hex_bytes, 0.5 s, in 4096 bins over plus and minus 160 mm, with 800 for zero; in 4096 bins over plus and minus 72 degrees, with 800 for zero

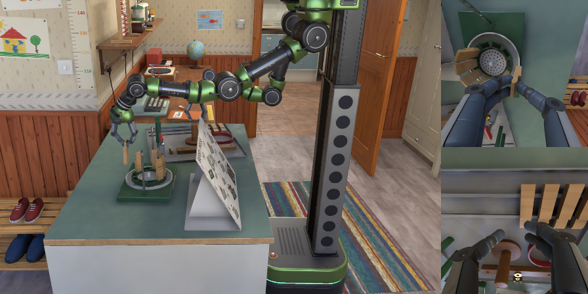R -119 707 2020, -1 99 -16, 95 6 31, 32, tips 0 -25 145, 12 24 146, -12 24 147. L -361 608 1451, 6 100 0, -100 6 6, 3, tips 0 10 144, 12 -10 146, -12 -10 146. Base. Camera 790, 1 39 92, 100 -2 0

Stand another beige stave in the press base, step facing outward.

8BF8A79317CB88885DBEA8008008008008008008008008007FA70A95380D7FF7E7FFF80080A80C8008008008008107F0800800800
